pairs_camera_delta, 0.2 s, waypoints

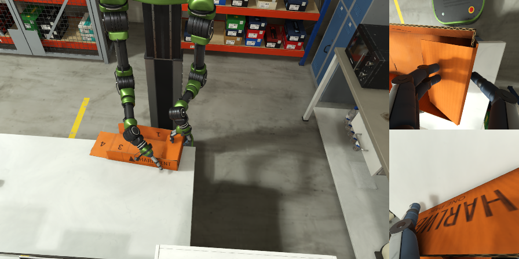R -259 202 1778, 17 70 69, -79 -32 52, 126, tips 0 -75 145, 12 73 147, -12 74 146. L -99 75 1807, -31 64 70, 94 33 12, 56, tips 0 39 146, 12 -35 146, -12 -32 146. Base. Camera 2354, 5 -63 -77

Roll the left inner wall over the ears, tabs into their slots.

R: position x=+3 y=+4 z=+5 rotation rx=-1.1 ry=+1.4 rz=-2.2 grip=-9 thumb thumb_x=+0 thumb_y=-1 thumb_z=+0 index index_x=+0 index_y=-28 index_z=+6 middle middle_x=+0 middle_y=+0 middle_z=+0 | L: position x=-2 y=+7 z=+6 rotation rx=-0.2 ry=+2.0 rz=-2.3 grip=-2 thumb thumb_x=+0 thumb_y=-2 thumb_z=+0 index index_x=+0 index_y=+1 index_z=+0 | base forward=+0 left=+0 turn_left=+0.0
